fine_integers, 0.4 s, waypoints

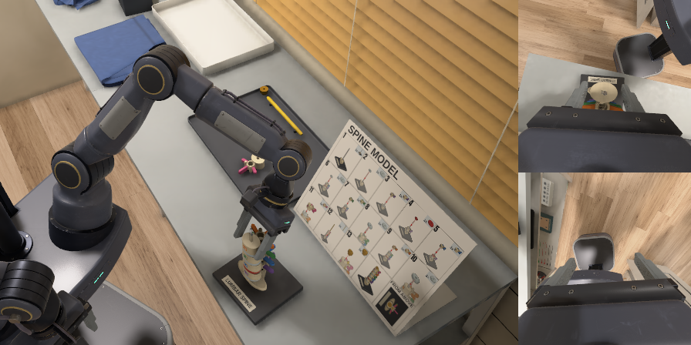R 370 -151 1042, 0 0 -100, 0 -100 0, 110. L 494 244 974, -17 -47 -86, -94 33 0, 62. Base. Camera 866 -298 1981, -35 55 -76, 85 53 -1
36953,-15144,104248,31404,-2,-27,11000,49393,24377,97430,15516,-21836,4143,6176,0,0,0

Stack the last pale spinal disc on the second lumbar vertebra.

36963,-15148,104241,31406,-2,-13,11000,50063,28017,102608,15498,-21913,4086,6476,1,4,2
